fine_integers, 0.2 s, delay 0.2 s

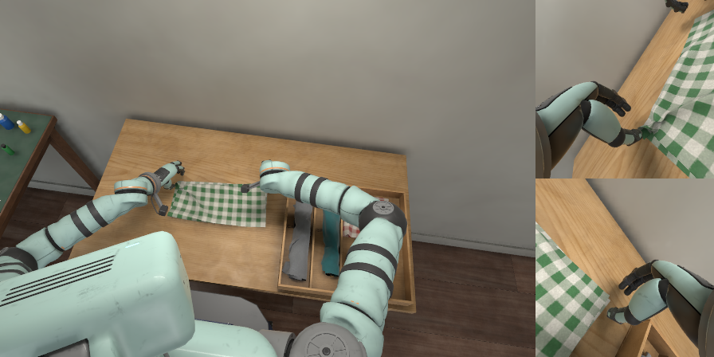R 535 -92 48, -7 -1 -100, 98 17 -7, 33, tips 12 17 104, 18 62 105, 3 62 105. L 500 180 48, 26 -4 -97, -90 34 -26, 33, tips 12 -17 104, 18 -62 105, 4 -62 105. Base. Camera 49 -130 985, 47 3 -88, 14 -99 3
53466,-9215,4817,-19918,-23715,794,3288,1215,1671,10449,1789,6227,10509,347,6211,10527,49981,17961,4840,-16825,24121,-2738,3268,1212,-1680,10417,1750,-6188,10536,356,-6228,10497,0,0,0

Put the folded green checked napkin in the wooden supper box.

53836,-9395,5791,-19914,-23715,801,3508,1224,1584,10450,1786,6260,10506,350,6288,10524,50187,18348,5677,-16829,24121,-2731,3502,1221,-1593,10418,1748,-6265,10534,359,-6306,10494,-1,2,0
